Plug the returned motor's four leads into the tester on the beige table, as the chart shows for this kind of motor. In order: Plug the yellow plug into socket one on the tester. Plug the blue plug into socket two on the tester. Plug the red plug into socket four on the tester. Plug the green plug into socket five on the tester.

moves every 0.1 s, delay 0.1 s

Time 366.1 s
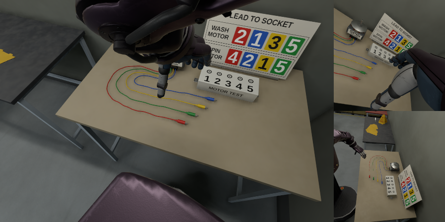C558 R502556310500600500559500581080t513490603i518589604m503590605r489590602l476588586e538481256 E536558

hold
B497504506
B489515520
B479528538
B471537552
B469540557
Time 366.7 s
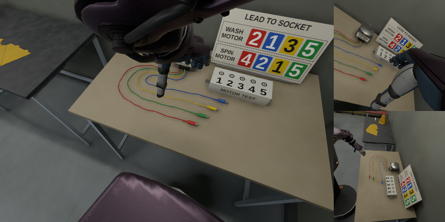C558 R501556310500600500559500581080t513490603i518589604m503590605r489590602l476588586e541481255 E536558

B472537552
B479528538
B490513518
hold
hold
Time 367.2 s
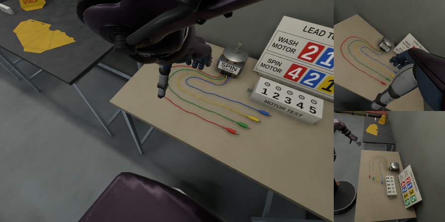C558 R502556309500600500559500581080t513490603i518589604m503590605r489590602l476588586e540481256 E536558

hold
hold
hold
hold
hold
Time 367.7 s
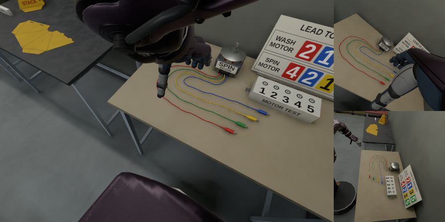C558 R502556310500600500559500581080t513490603i518589604m503590605r489590602l476588586e539481256 E536558

R501500500
hold
hold
R499501500
R500504500e500504500
R500509500e500510500
